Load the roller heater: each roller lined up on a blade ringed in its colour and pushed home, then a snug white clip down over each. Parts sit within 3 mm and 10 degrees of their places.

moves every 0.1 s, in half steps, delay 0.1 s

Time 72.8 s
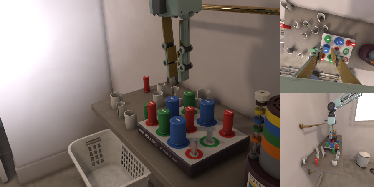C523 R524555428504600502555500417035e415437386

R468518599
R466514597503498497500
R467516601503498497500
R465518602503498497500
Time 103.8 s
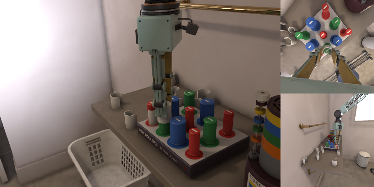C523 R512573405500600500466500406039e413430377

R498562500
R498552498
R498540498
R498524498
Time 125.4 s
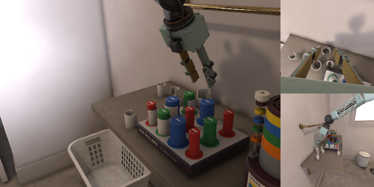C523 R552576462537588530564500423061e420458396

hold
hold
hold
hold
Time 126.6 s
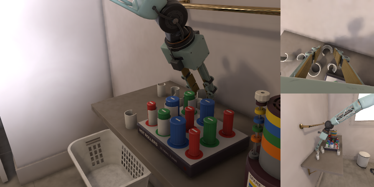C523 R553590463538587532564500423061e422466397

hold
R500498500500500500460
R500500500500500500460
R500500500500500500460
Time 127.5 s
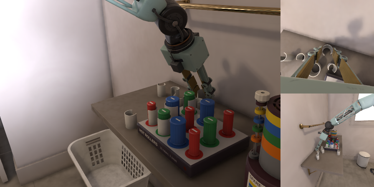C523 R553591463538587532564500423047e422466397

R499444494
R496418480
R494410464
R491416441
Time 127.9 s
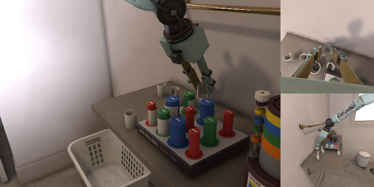C523 R553581462539586532564499423047e420458395

R487428423
R487450411
R485462401
R482476398
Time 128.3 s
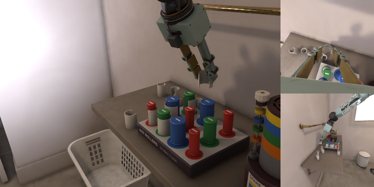C523 R550566447540586532564499423047e416440386

R481482396
R485488401
R484494409
R489500429
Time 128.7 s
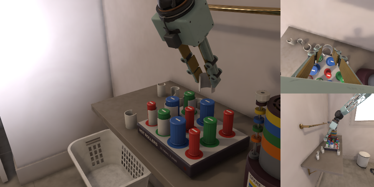C523 R546561426540586533564500423047e414428373

R491508451
R497510476
R498504492
hold
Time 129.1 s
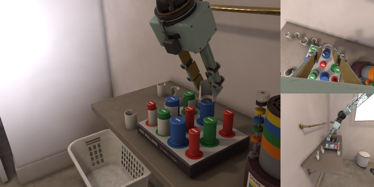C523 R544562414539586533564500424047e413425367

hold
R500506500
R500514498
R500522498
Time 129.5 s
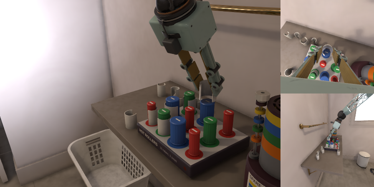C523 R544562414538587532564500423047e414426367

R500528500
R498538500
R498550500
R498562500
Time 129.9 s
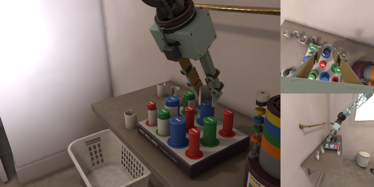C523 R544567414539586532564500423047e415428367

R500564500
R500560500
R498556500
R498546500
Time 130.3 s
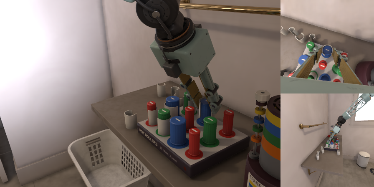C523 R544577414539586532564500423047e418434368

R498534500
R498522498
R498522498
hold
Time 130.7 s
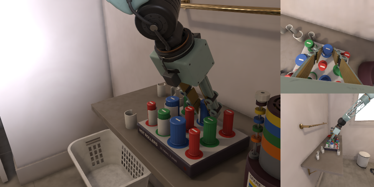C523 R544581414540586533564500423048e419436368

hold
R498512500
R500504500499500504510
R500504500498500502509
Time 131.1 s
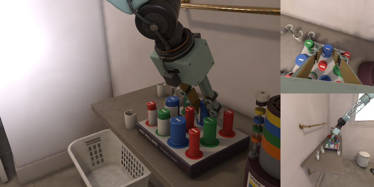C523 R544581414539586533564500423047e419436368

hold
hold
R500494500
R500472500
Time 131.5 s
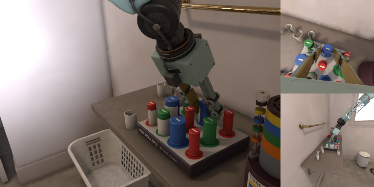C523 R544582414539586532564500423057e419437368

R500448500
R500422502497498505500
R500412508495496507500
R500418529492496510500
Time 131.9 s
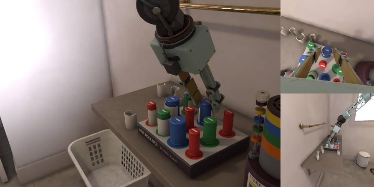C523 R544572414538587532565500424057e417431368

R501434551490496510500
R502482573488496511500
R502526584488496511489
R503554587490494510500
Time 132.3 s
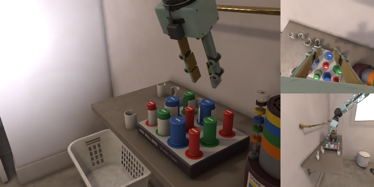C523 R544559424530591527567500426057e415431374

R501564582490494510500
R501562571492496508500
R502558563493496506500
R502550545495496503500
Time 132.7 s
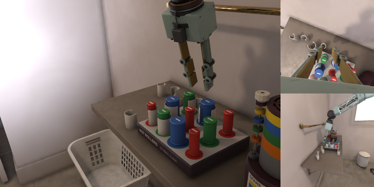C523 R545570440521596521570500428046e421451387

R502540530497498503500
R501522514
hold
hold
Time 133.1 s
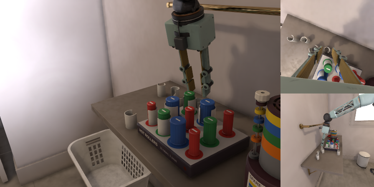C523 R545578447518597517571500429046e423465393

hold
hold
hold
hold
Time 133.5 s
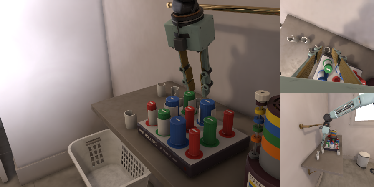C523 R545578447518597518571500429046e423464392

R500498500
hold
hold
hold
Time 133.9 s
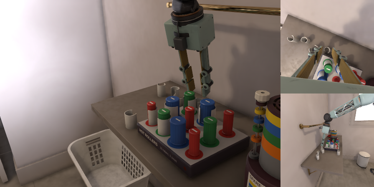C523 R545578447518597518571500429046e423464392

R502536500
R502570500
R500576502
R500544500
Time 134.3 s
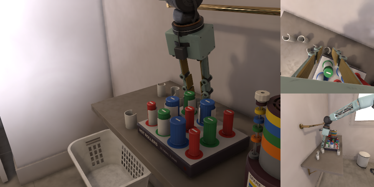C523 R545587447518597518571500429046e424468393

R500512500
R500508500
hold
R500498500500500500460
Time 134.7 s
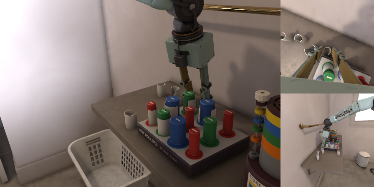C523 R545591447518597518571500429046e425471393

R500500500500500500460
R500502500500500500460
R500500500500500500466
R500496500
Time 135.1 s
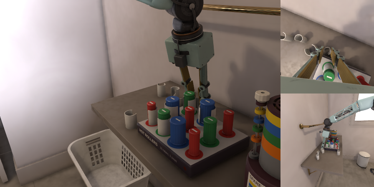C523 R545591447518597518571500429033e425471393

R502470498
R501438496
R503410485
R506400472
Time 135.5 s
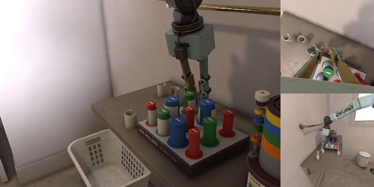C523 R545582447519596518571500429032e424467393

R509406449
R515420429
R520442412
R521462401
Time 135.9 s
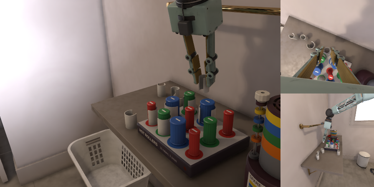C523 R547564435519596518571500429032e422455386

R524480394
R524490392
R524500396
R520502405
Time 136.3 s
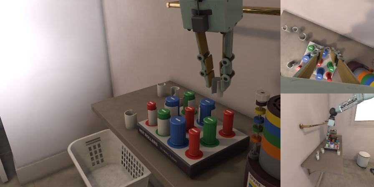C523 R552560413518597519571501429032e424450373

R516508425
R511512448
R507512474
hold
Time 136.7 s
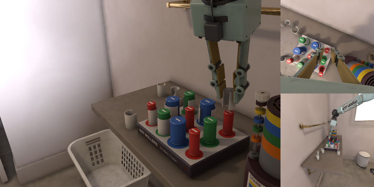C523 R554561398518597519571501430032e426450364

hold
hold
R500506500
R500514500
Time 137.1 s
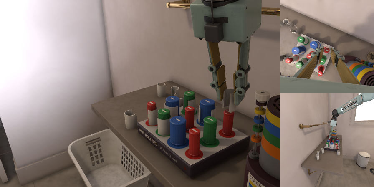C523 R554562398518597518571500429032e426451364

R500522500
R500528500
R500536500
R498550500
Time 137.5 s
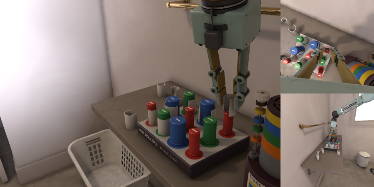C523 R554565398518597518571500429033e427452364

R498564500
R498568500
R498566500
R500562500
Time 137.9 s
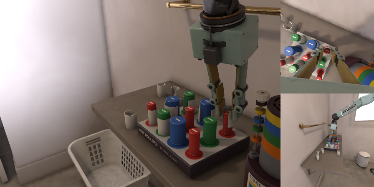C523 R554575398518597518571500429032e428456364

R498550500
R498536500
R498524500
R498520500
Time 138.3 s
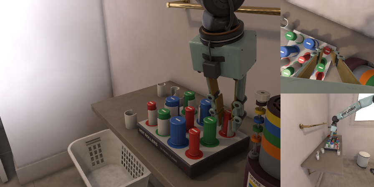C523 R554581398519596519571500429033e429459364

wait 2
R498512500
R500504500500500502510
R500502500500500502509
hold
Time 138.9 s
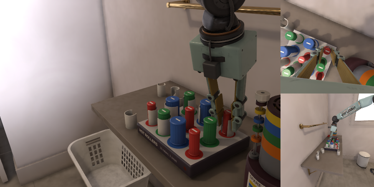C523 R554581398518597519571500429039e429459364

hold
R500494500
R500472500
R498444500
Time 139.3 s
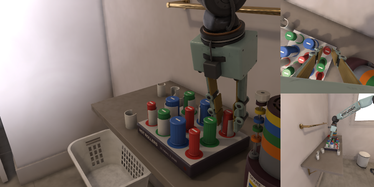C523 R554581398518597519571501429042e429460364

R498416502
R496406509498498500500
R488416531498494500500
R477436556500488500500
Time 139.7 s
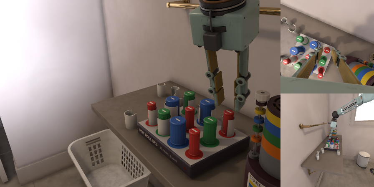C523 R554563399519597518571500430042e426451364

R468472579500482502500
R462496590500478502519
R462510596500476502500
R460510599500476500500
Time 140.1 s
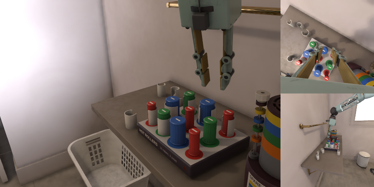C523 R548558416516597521580500440042e423447371

R460506597500476500500
R460508597500476500500
R462510596500476502500
R461514594502476502500
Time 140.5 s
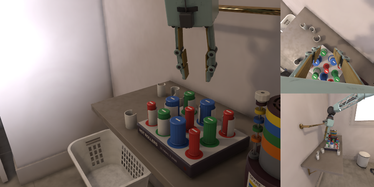C523 R540560437512597522589499455061e421448382

R464528590502476502500
R466544579502478500500
R478560560502482500500
R485562536502488502500
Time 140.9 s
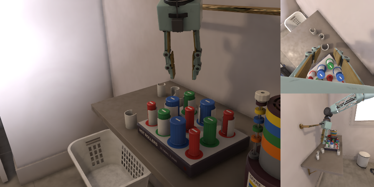C523 R533567455508597524596499470061e420454393

R495558515502494502500
R497548507
R500524502
R500508500
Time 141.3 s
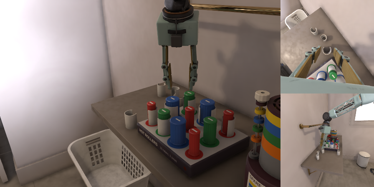C523 R532578459506597524597500474061e421463396

hold
hold
R502536500
R502570500
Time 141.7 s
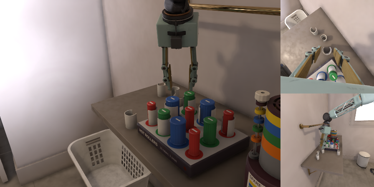C523 R532578459506597525597500474061e421463396

R500574500
R498546498
R500512500502500498500
R500508500
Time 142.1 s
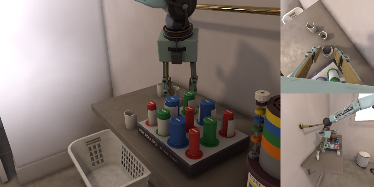C523 R532590458506597525597500474061e423470396

hold
R500498500500500500460
R500500500500500500460
R500500500500500500460
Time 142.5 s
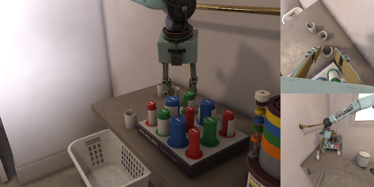C523 R532591458506597525597500474061e423469396

R500500500500500500460
R502500500500500500460
R500500500500500500490
R500496500500500500490
R500472500500500500490
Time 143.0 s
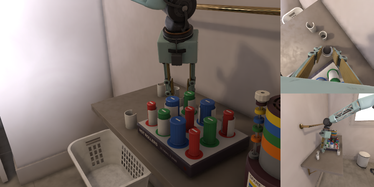C523 R532591458506597525597500474047e423469396

R499442496
R497412486500498500500
R496404472498496500500
R494408454498496502500
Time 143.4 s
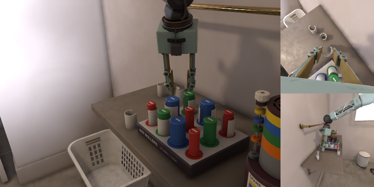C523 R532580457507596526597499475047e421461395

R491416439498496502500
R487432421500496502500
R486446407
R486464399499496504500
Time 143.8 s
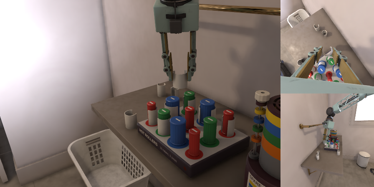C523 R530563445507596525597499477047e417444387

R485478395
R485490393498496502500
R485494393498496502500
R484498391
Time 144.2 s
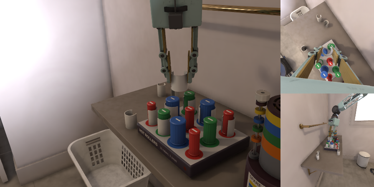C523 R526557424506596526598499479047e415431374

R485502395497496503500
R486508399
R489512410
R489522433498498502500
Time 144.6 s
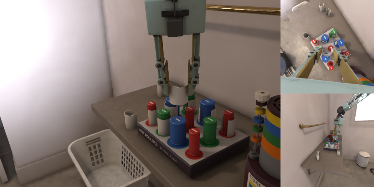C523 R522557402506596526598499482047e413423361

R493526459
R498520480496498501500
hold
hold
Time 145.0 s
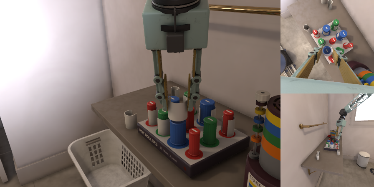C523 R520562392504596527599500483047e414423356

hold
hold
hold
R500508500
R500514500
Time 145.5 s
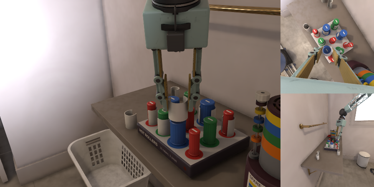C523 R520562391504597525599500483047e414423356

R500522500
R498528500
R498538500
R498550500
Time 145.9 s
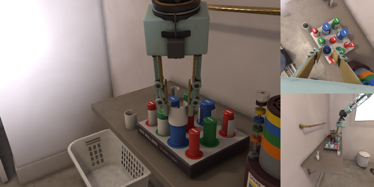C523 R520565391504597525599500483047e415425357

R500564500
R500566500
R498564500
R498560500
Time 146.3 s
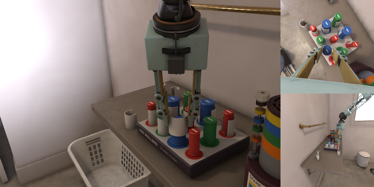C523 R520574391504597526599500483047e418430357

R498550500
R498540500
R498528500
hold
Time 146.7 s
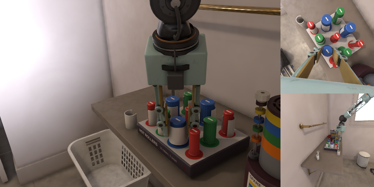C523 R520581391505596526599500483047e419433357

hold
R498514500
hold
R500508500
R500504500500500502510
R500502500
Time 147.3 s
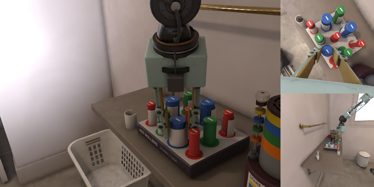C523 R520582391505597526599500483047e420434357

R500502500500500500500
hold
R500494500
R500468500
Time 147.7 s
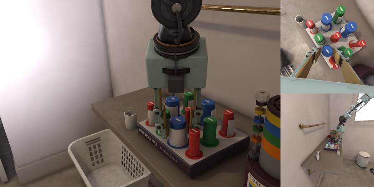C523 R520582391505597526599500483057e420434357

R500436500
R497406503496508501500
R492398510492516502500
R472420533489520505500
